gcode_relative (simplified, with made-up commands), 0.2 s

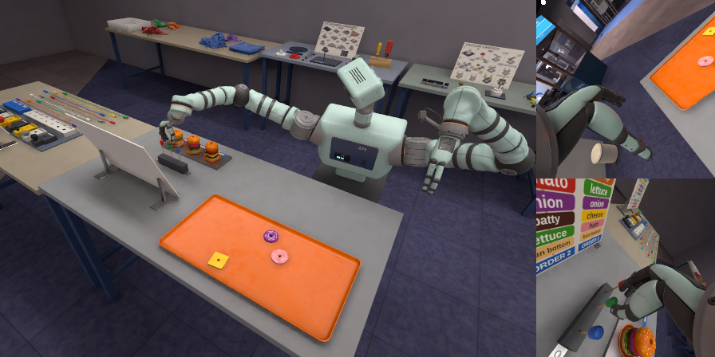R 433 -712 141, 0 0 -100, -11 -99 0, 26, tips 13 20 104, 18 59 105, 3 58 105. L 483 242 331, 0 0 -100, -100 0 0, 81, tips 13 10 103, 18 -89 104, 3 -90 105. Base. Camera 1229 124 782, -72 -33 -61, -45 89 4

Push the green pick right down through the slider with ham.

T1 G91 G1 X0.5 Y-0.1 Z-16.3 A0.0 B0.0 C0.0 S22.7
T1 M100 (thumb) 0.0 2.0 0.1
T1 M100 (index) 0.0 -2.4 0.0
T1 M100 (middle) 0.0 -1.9 0.0
